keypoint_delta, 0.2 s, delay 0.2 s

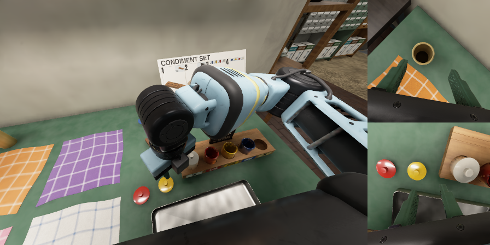R -29 338 132, 0 100 1, 76 -1 66, 38. L -725 306 273, -33 89 32, 70 0 71, 72. Base. Head -12 48. Camera 464, 0 74 67, 100 0 0

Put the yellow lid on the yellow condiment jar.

R474550493499500499499501500 L483509503494498505494498493 B500500500
